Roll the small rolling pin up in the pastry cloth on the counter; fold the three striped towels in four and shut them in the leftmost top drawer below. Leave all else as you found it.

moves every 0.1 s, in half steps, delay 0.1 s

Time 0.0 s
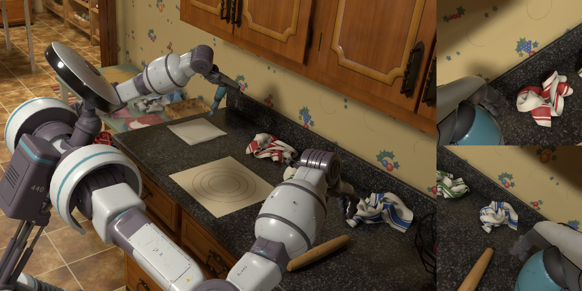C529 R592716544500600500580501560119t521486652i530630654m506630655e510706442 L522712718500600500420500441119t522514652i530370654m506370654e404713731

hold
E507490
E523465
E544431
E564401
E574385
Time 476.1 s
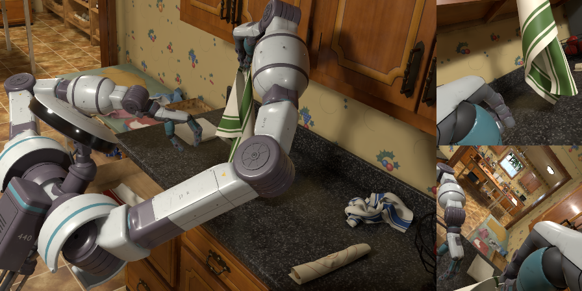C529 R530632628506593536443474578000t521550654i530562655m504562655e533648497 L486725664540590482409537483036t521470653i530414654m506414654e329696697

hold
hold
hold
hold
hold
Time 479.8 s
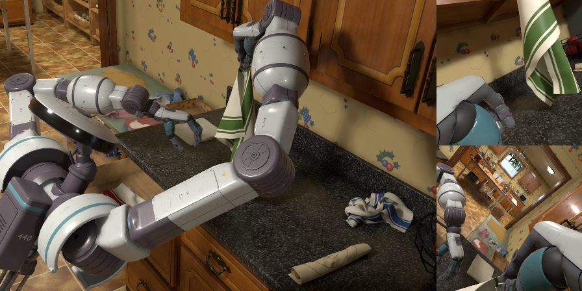C529 R530632628506593536443474578000t521550654i530562655m504562655e533648497 L486725664540590482409537483036t521470653i530414654m506414654e329696697

hold
hold
hold
hold
hold
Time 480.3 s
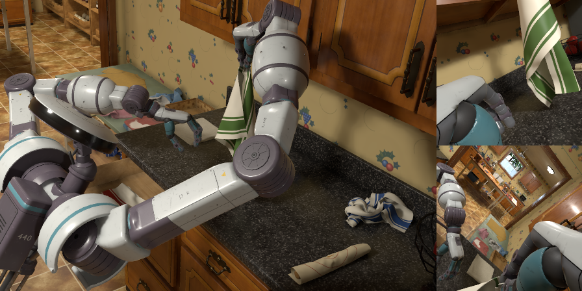C529 R530632628506593536443474578000t521550654i530562655m504562655e533648497 L486725664540590482409537483036t521470653i530414654m506414654e329696697

hold
hold
hold
hold
hold
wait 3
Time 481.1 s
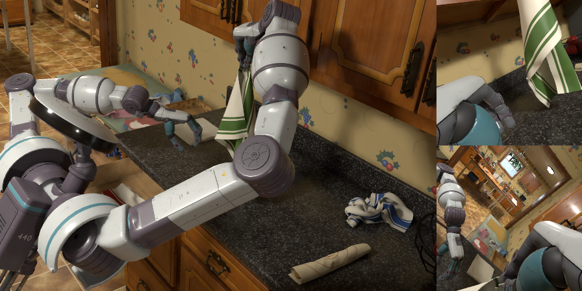C529 R530632628506593536443474578000t521550654i530562655m504562655e533648497 L486725664540590482409537483036t521470653i530414654m506414654e329696697

hold
hold
hold
hold
hold
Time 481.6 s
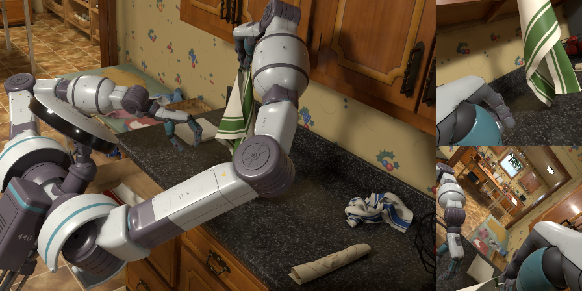C529 R530632628506593536443474578000t521550654i530562655m504562655e533648497 L486725664540590482409537483036t521470653i530414654m506414654e329696697

hold
hold
hold
hold
hold
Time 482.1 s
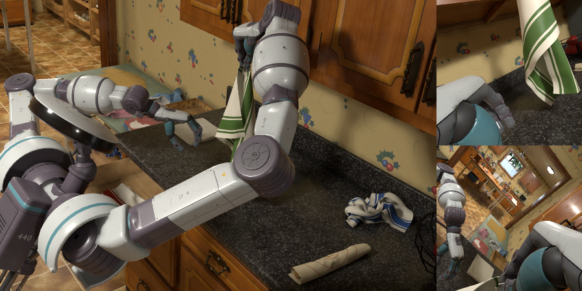C529 R530632628506593536443474578000t521550654i530562655m504562655e533648497 L486725664540590482409537483036t521470653i530414654m506414654e329696697

hold
hold
hold
hold
hold
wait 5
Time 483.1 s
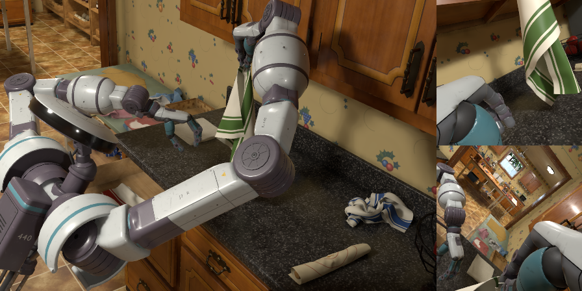C529 R530632628506593536443474578000t521550654i530562655m504562655e533648497 L486725664540590482409537483036t521470653i530414654m506414654e329696697

hold
hold
hold
hold
hold
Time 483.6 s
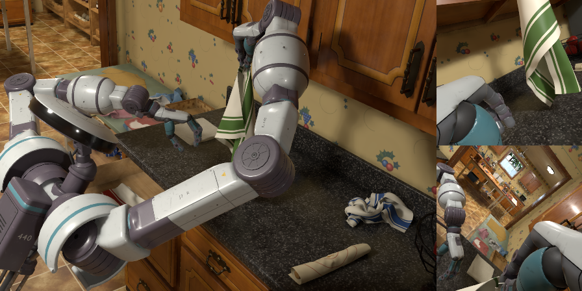C529 R530632628506593536443474578000t521550654i530562655m504562655e533648497 L486725664540590482409537483036t521470653i530414654m506414654e329696697

hold
hold
hold
hold
hold
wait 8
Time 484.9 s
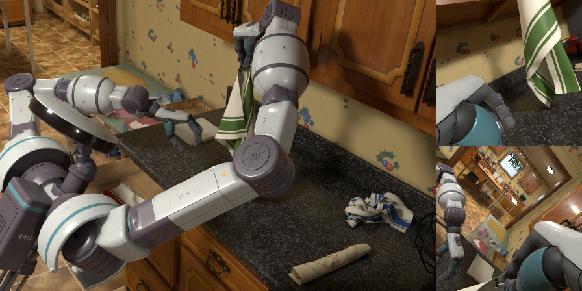C529 R530632628506593536443474578000t521550654i530562655m504562655e533648497 L486725664540590482409537483036t521470653i530414654m506414654e329696697

hold
hold
hold
hold
hold
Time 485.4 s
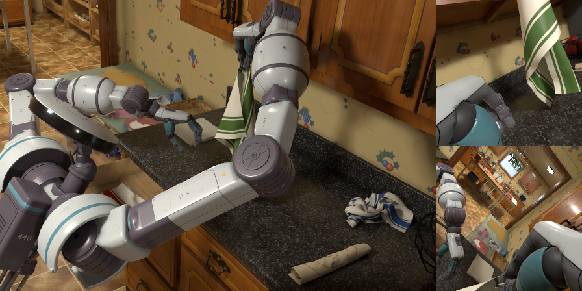C529 R530632628506593536443474578000t521550654i530562655m504562655e533648497 L486725664540590482409537483036t521470653i530414654m506414654e329696697

hold
hold
hold
hold
hold
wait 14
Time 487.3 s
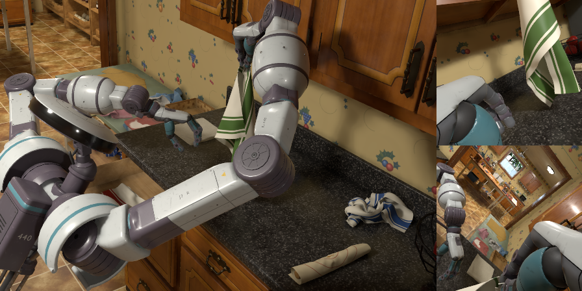C529 R530632628506593536443474578000t521550654i530562655m504562655e533648497 L486725664540590482409537483036t521470653i530414654m506414654e329696697

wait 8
R500494500500502500500 L508500499494500498500
R498488499501502498500 L514498498485498496500
R497484498504502498500 L520500497481498496500
R497482498505502496500 L521498495478498496500
R496480495 L524498495476498495500
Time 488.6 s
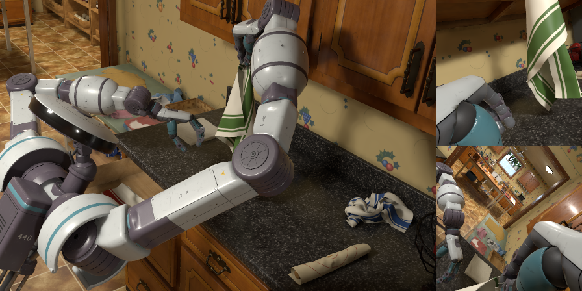C529 R529630628507593537443474578000t521550654i530562655m504562655e533647497 L489725663542587475410537479036t521470653i530414654m506414654e331696697

R496478495502500497500 L525498496475498494500
R495478496505502496500e498498499 L526500495473498493500
R496478499505502496500 L528500493472498494500
R497478498505502496500 L529502494470498493500
R495474496505502496500 L531500495470498493500
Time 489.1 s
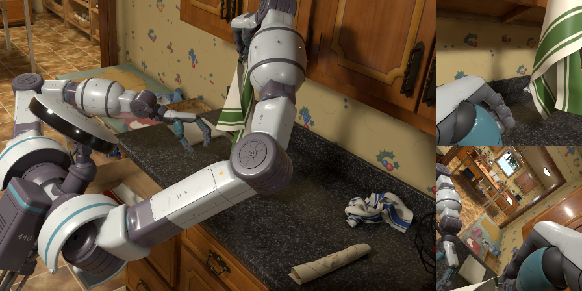C529 R529624627511591540443473578000t521550654i530562655m504562655e532645496 L496724661546576455412535468036t521470653i530414654m506414654e335696699

R495474496505502496500 L531500495469498492500
R495472496504502495500 L530500493469498492500
R495472496505502494500 L532502491469498492500
R495472496506502495500 L533500492468498493500
R495474496505502496500 L533500492466496492500
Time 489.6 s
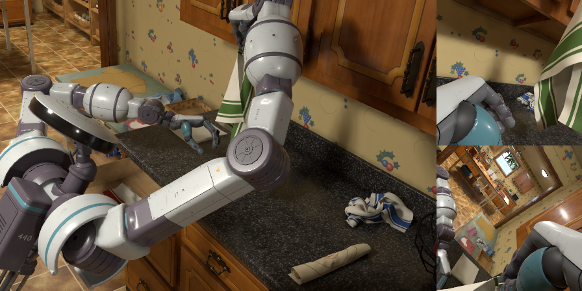C529 R528617626515589543443472578000t521550654i530563655m504562655e530642496 L504723659551560438414531459036t521470653i530414654m506414654e341698701

R496474495505502496500 L533502492466496492500m500501500
R495474496505502496500 L532502491469496492500
R495474496506502495500 L530502493470498493500
R495476496505502496500 L530500490470498493500
R495478496505502496500 L529504491470498493500
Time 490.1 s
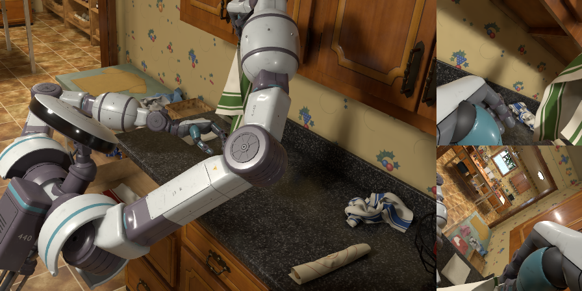C529 R527610625519586548443470577000t521550654i530563655m504562655e528640495 L513722656556535425417521449035t521470653i530414654m506414654e349706703

R497478498504502495500 L529502491472496491500
R497478498504502495500 L528504493473496493500
R497480498505502496500 L523500492475498494500
R497482498504502498500 L520502493478498496500t500499500i500501500
R498484496504502498500 L514500495485498496500
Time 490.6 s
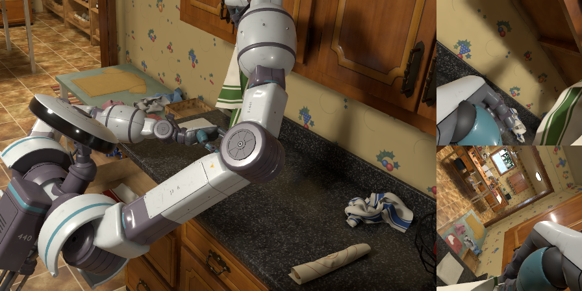C529 R526604625523583550444469577000t521550654i530563655m504562655e526637494 L520722653558513420419513443035t521470653i530414654m506414654e356721704

R497484498 L508498496
R498490499501500498500
hold
hold
hold
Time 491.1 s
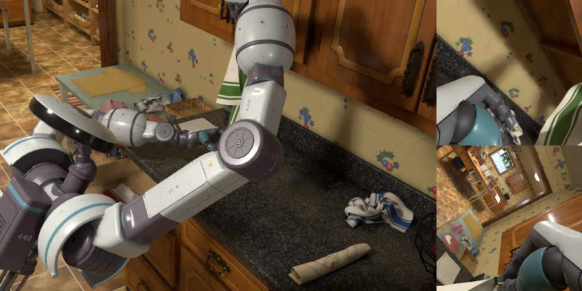C529 R526602625524582551444469577000t521550654i530563655m504562655e525636494 L522722653559509420419511442034t521469653i530415654m506414654e358725704

hold
hold
R500500500
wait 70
Le500488500
Le500498500
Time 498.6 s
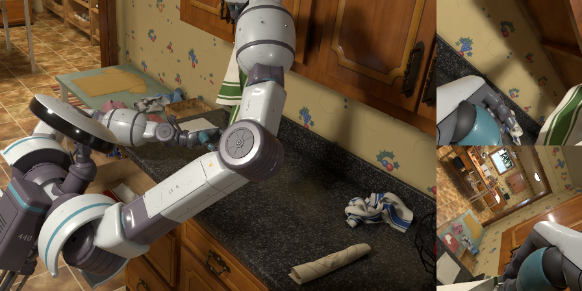C529 R526602625524582551444469577000t521550654i530563655m504562655e525636494 L522722653559509420419511442034t521469653i530415654m506415654e358725704

L506498499498502499500e507508498
L512498497494506498500e514510498
L518498493491510498500e537370507
L519498491487512498500e545350506
L524494488484514495500e554352505
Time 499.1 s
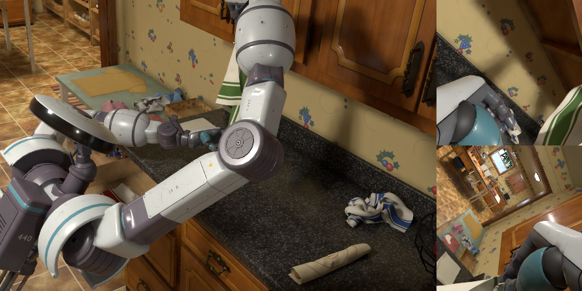C529 R526602625524582551444469577000t521550654i530563655m504562655e525637494 L523722652557508418418509443034t521469653i530415654m506415654e360725704

L529500484479518495500e566360504
Re500498497 L533496479474522491500e580350502
Re500504500 L530502480473520483500e542568497
L524514478471520479500e572420501
L527508477471520479500e579388501
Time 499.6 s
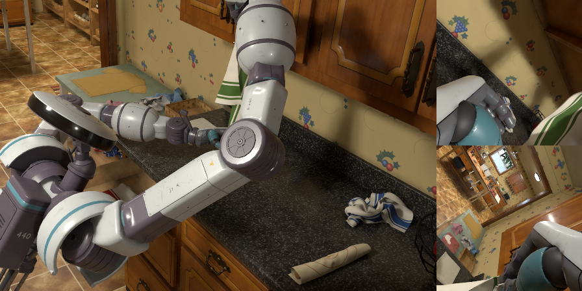C529 R526602624524582551444469577000t521550654i530563655m504562655e525636494 L529719648548504413413499452034t521469653i530415654m506415654e368721705

L529488471473518480500e582348501
Re501498496 L533502455470522480500e601326498
Re500504500 L531504455473516475500e591344498
Re499512504 L521518468e573360499
Re492504504 L518510469e568364498
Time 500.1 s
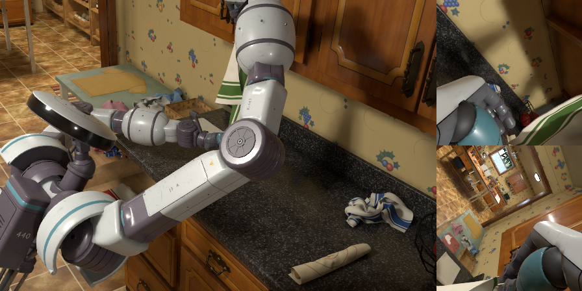C529 R525601624524582551444469577000t521550654i530563655m504562655e526636494 L535718640539497408408492461034t521469653i530415654m506415654e378724704

Re492504501 L510508473e560368500
Re492504501 L508506469e558372498
R499498494e492504501 L510506470e556376499
Re493504502 L507508480e550376500
Re493506502 Le544376501
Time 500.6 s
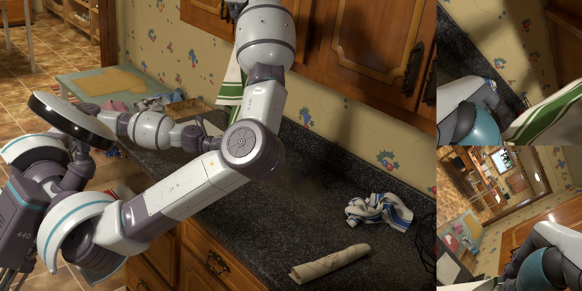C529 R525602625524582551444469577000t521550654i530563655m504562655e526636494 L539718632538495408408492462034t521469653i530415654m506415654e385724703

Re492504504 L501510496e540376500
Re493504502 Le533374502
Re493504502 Le534374501
Re493504502 Le536374502
Re493504502 Le536374502
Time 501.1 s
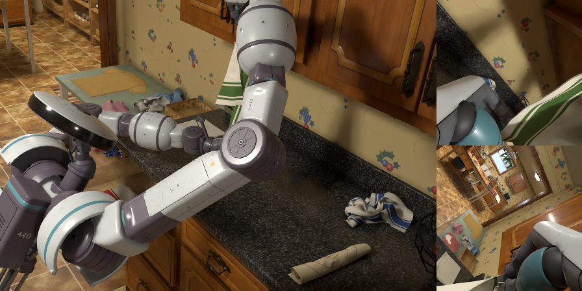C529 R526602625524583551444469577000t521550654i530563655m504562655e526636494 L540718631538495408408492462034t521469653i530415654m506415654e386725703

Re493504502
Le501548498
Re496504502 Le502544501
R498496503e501492496 Le500508500
Re506486489 Le498496499
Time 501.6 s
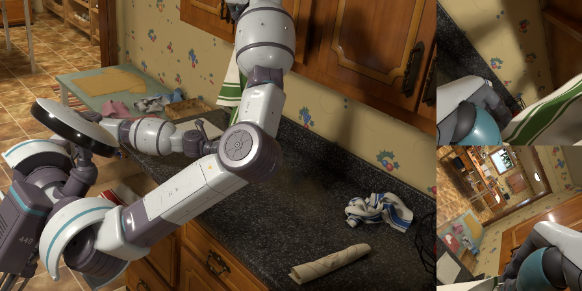C529 R526602625524583551444469577000t521550654i530563655m504562655e524638495 L539719631538491408407495463034t521469653i530415654m506415654e386733703

Re508490489 Le500498500
Re507492490 L498508499490502483500e526328505
Re507490490 L499510504495504486500e486488499
Re507490490 L496510505500504487500e496488499
Re507490490 L496508505506504489500e497488500
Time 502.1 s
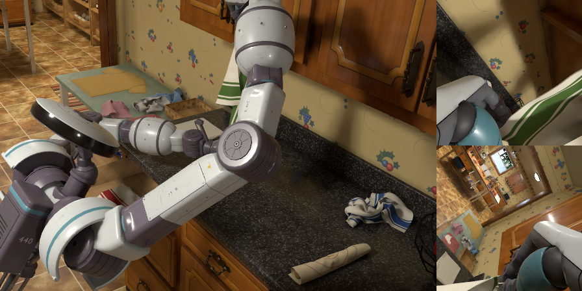C529 R526602624524582551444469577000t521550654i530563655m504562655e524638495 L539718631538491408407495463034t521469653i530415654m506415654e386733703

Re507488490 L496506505508504493500e498490499
Re507490490 L496504502507504498500e498484499
L498504503507502500500e496480499
Le498486499
Le500494500
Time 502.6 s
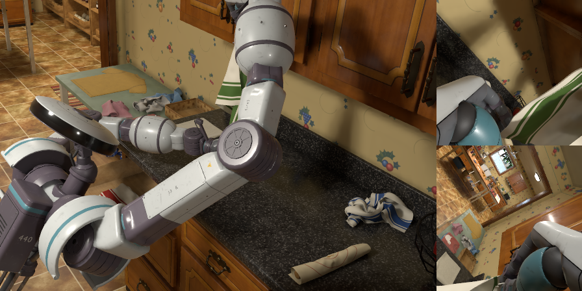C529 R526602625524582551444469577000t521550654i530563655m504562655e524636494 L538719632535496406406500465034t521469653i530415654m506415654e385731703

Le500498500
L500498500e500496500
Le500498500
Le500498500
Le500498500
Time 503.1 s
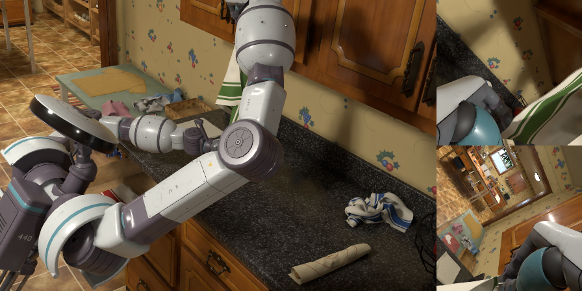C529 R526602625524582551444469577000t521550654i530563655m504562655e524636494 L538720632535498406406500465034t521469653i530415654m506415654e385730703

Le500498500
Le500500500
hold
hold
hold
L502494497
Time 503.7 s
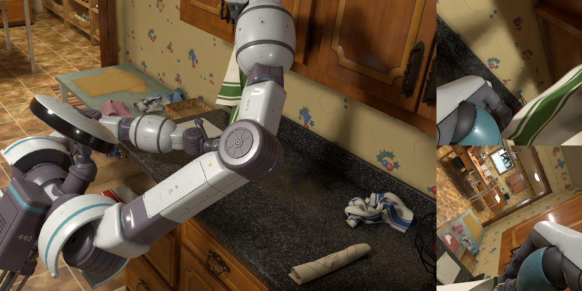C529 R526602625524582551444469577000t521550654i530563655m504562655e524636494 L538720632535498406406500465034t521469653i530415654m506415654e385730703

L504490495t500498500i500501500m500502500
L502490497t500495500i500505500m500505500
L501496498
Lt500495500i500505500m500505500
Lt500496500i500505500m500505500
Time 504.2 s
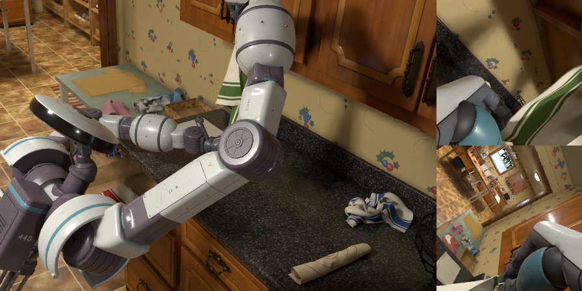C529 R526602625524582551444469577000t521550654i530563655m504562655e524636494 L539718631535498406406500465026t521465653i530419655m506419654e386729703

Lt500496500i500505500m500505500
Lt500496500i500505500m500505500
Lt500496500i500505500m500505500
Lt500495500i500505500m500505500
Lt500495500i500505500m500505500
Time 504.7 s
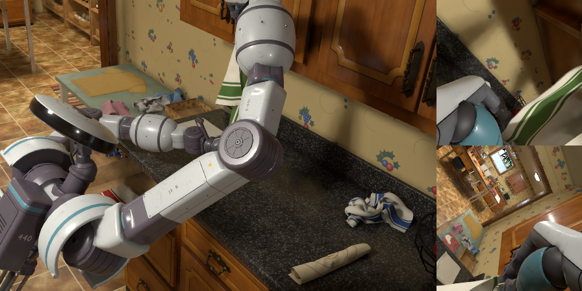C529 R526602625524582551444469577000t521550654i530563655m504562655e524636494 L539718631535498406406500465013t521459653i530426655m506426654e386729703

Lt500495500i500505500m500505500
Lt500495500i500505500m500505500
Lt500495500i500506500m500505500
Lt500495500i500506500m500505500
Lt500494500i500507499m500505500
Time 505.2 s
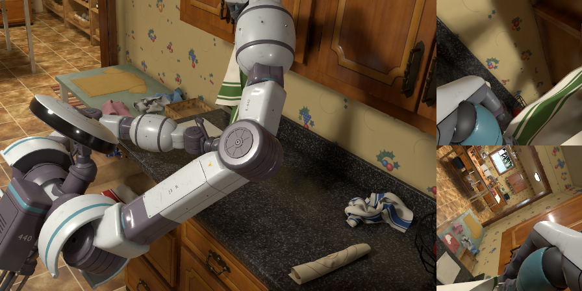C529 R526602625524582551444469577000t521550654i530563655m504562655e524636494 L539718631535498406406500465000t521452654i530433655m506434655e386729703

Lt500492499m500505499
Lt501489497i499509497m500503498
Lt502476491i499517493m501508496
Lt504464484i498525489m501511494
Lt504462483i498526488m501512494
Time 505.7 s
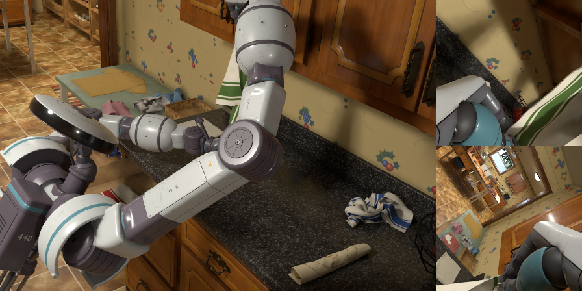C529 R526602625524582551444469577000t521550654i530563655m504562655e524636494 L539718631535498406406500465000t522452655i531435656m506437655e386729703

hold
hold
hold
hold
hold
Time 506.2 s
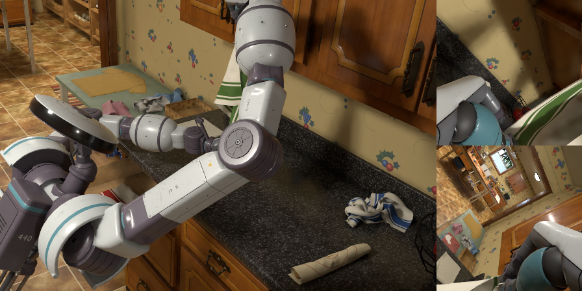C529 R526602625524582551444469577000t521550654i530563655m504562655e524636494 L539718631535498406406500465000t521451654i530435656m505439654e386729703

hold
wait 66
R508504489499502504500 L488492513506498502500e482484504
R518508476500504507500 L475484527512498501500e467468508
R522510467498504509500 L467478535516498502500e456454510
R522512467497504510500 L466478532518498503500e457450508
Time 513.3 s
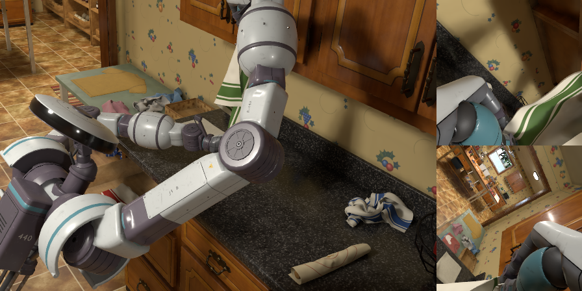C529 R527603623523583551445468577000t521550654i530563655m504562655e525637492 L537717634536501407407501464000t521451654i530435656m505439654e383726704

R524514468496504512500 L464474535519498504500e452442507
R525518466496504512500 L464474535519498504500
R526520465496504512500 L464470538519498504500
R527522463498506513500 L465466537521498505500
R527524463496506515500 L464464535522498504500
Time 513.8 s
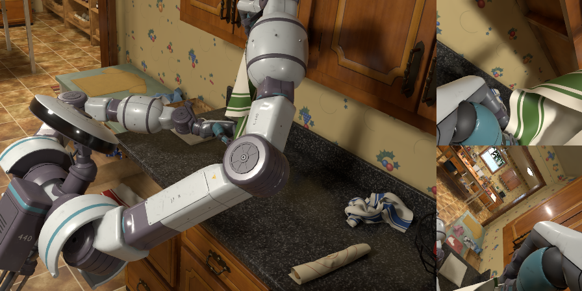C529 R533606615517586548451465580000t521550654i530563655m504562655e528642485 L528712642538515409407504462000t521451654i530435656m505439654e371712705

R527528463496506515500 L463464533524496505500
R526530465496506515500 L466462532524496505500
R526534465496506515500 L467458531524498505500
R527536463495506516500 L469456529525498506500
R529538464494506518500 L468452526526496505500
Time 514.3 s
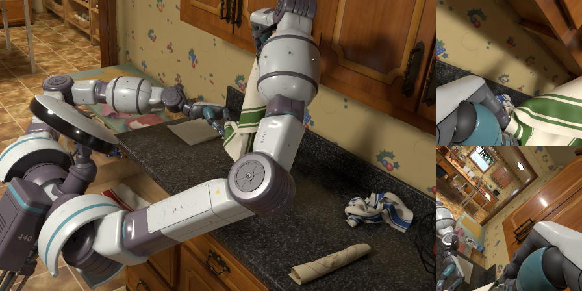C529 R540614604507589545461461583000t521550654i530563655m504562655e530648476 L519702652539536415408508461000t521451654i530435656m505439654e360697704

R529544461493506520500 L471448523526496505500
R530550460495508521500 L469446525528496506500
R534558458495508521500 L471442526528496506500
R534564458495508521500 L471438523528496506500
R531566461493508522500 L473436520528496506500
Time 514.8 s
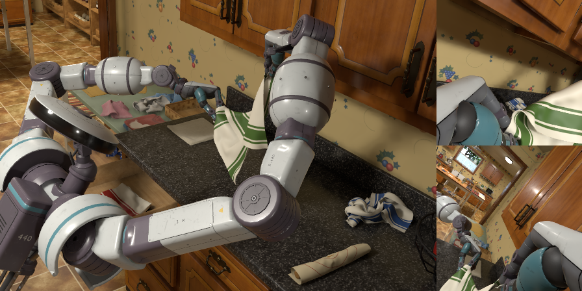C529 R546625595496591541472460587000t521550654i530563655m504562655e533657466 L511692658540554426409513460000t521451654i530435656m505439654e352683700

R527570463495508524500 L474434518530496507500
R527574467495508524500 L476432515530496507500
R523576472493510522500e505550459 L479434512530496507500
R517576480493508522500e507548468 L483436503530496507500
R511576488495508524500 L487436498530496507500
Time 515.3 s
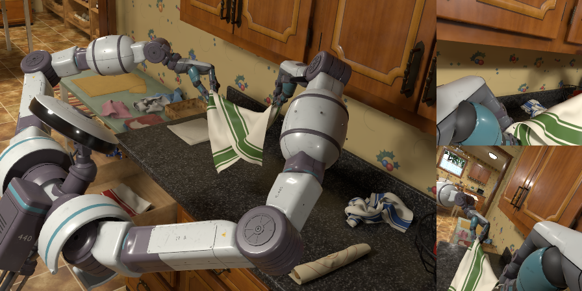C529 R553643585481591538487460590000t521550654i530562655m504562655e535669455 L504676664540572443410518460000t521451654i530435656m505439654e349672696

R505576496495508524500 L492436491530496507500e511452481
R500576500495510524500 L495438484531496505500
R498580503494510525500 L495438479531496505500
R497580508494510525500 L498436476531496505500
R496582509495510524500 L499438474531496505500
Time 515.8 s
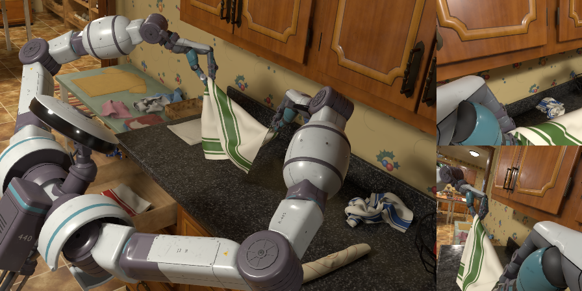C529 R553665584463586535504464593000t521550654i530562655m504562655e535679448 L501659663537587468411524463000t521451654i530435656m505439654e351658690

R492582511493508522500 L501442471531496505500
R492580511493508522500 L501446471530496507500
R492576514495510524500 L501450471530496507500
R491572516495510524500 L503456475530496507500
R489570514496508522500 L505460474528496506500e522452467
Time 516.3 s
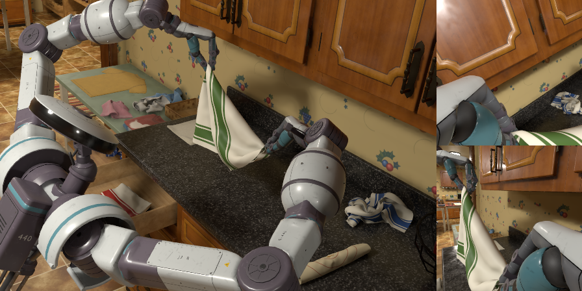C529 R551683586450580534517471594000t521550654i530562655m504562655e535686444 L501646657533594491410528466000t521451654i530435656m505439654e356642681

R487564518496508519500e504528495 L507464478522496504500e521462471
R486562519495508516500 L505470479518496503500
R482558524496506515500 L506474482516498502500
R480552527498506513500 L507474480513498502500
R479552529496506512500 L507476480513498502500
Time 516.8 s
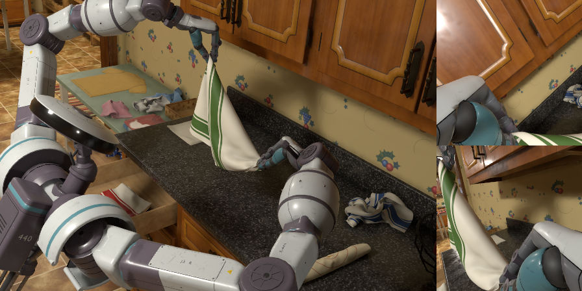C529 R547702591438570535529479593000t521550654i530562655m504562655e536692443 L502636652529595513410532470000t521451654i530435656m505439654e361632673

R477548531497504510500 L508478479513498502500
R476546532499504512500 L508480479512498501500
R473544533499506512500 L509482482512498501500
R473542533497506510500 L509484482510500503500
R475538534497504510500 L509486482510500503500
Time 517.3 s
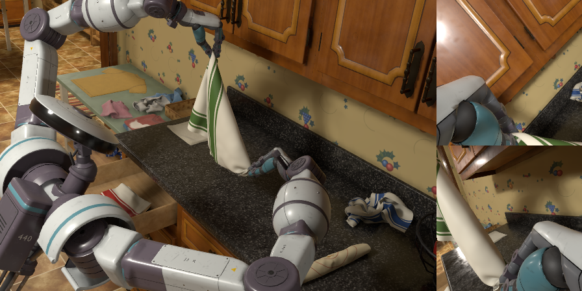C529 R540714599432564536534485593000t521550654i530562655m504562655e538694446 L504630647527593524410533471000t521450654i530435656m505439654e364626667

R475536534497504510500 L509490482509498502500
R476532532497504510500 L509492484509498502500
R477530531498506509500 L508492486509498502500
R479526529498504509500 L508492486509500502500
R485516516
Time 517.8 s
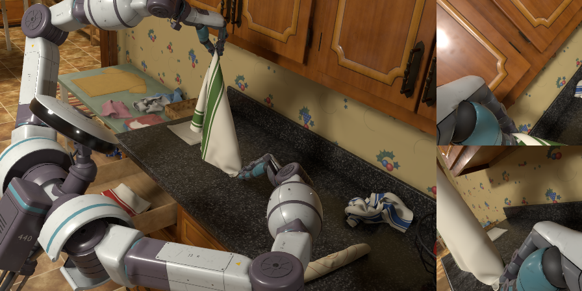C529 R534722607428559536538490592000t521550654i530562655m504562655e541694452 L506628644525592531410534473000t521450654i530435656m505439654e368621662

R495506506
hold
hold
hold
hold
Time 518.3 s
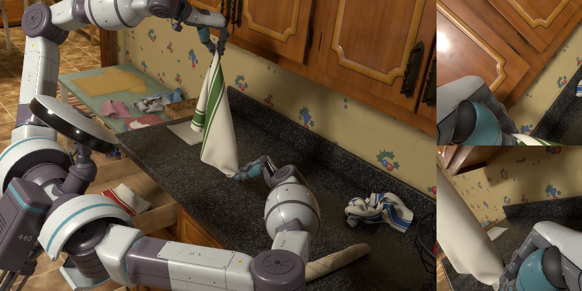C529 R532725610427557537540492591000t521550654i530562655m504562655e542695454 L507627642525591534410534474000t521450654i530435656m505439654e368620660

hold
hold
hold
hold
hold
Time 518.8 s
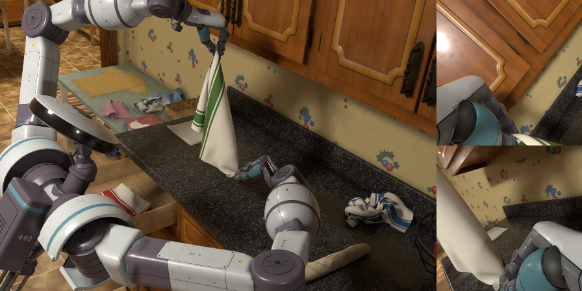C529 R532725610427557537540492591000t521550654i530562655m504562655e542695453 L507627642525591534410534474000t521450654i530435656m505439654e368620660

hold
hold
hold
hold
hold
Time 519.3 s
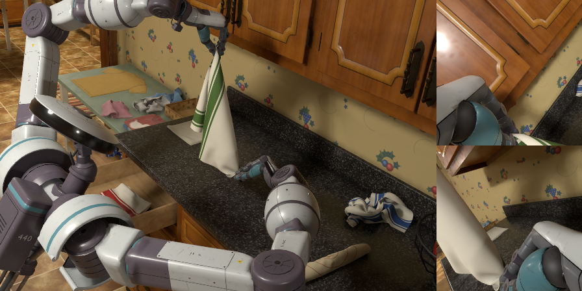C529 R532725610427557537540492591000t521550654i530562655m504562655e542695453 L507627642525591534410534474000t521450654i530435656m505439654e368620660

hold
hold
hold
hold
hold
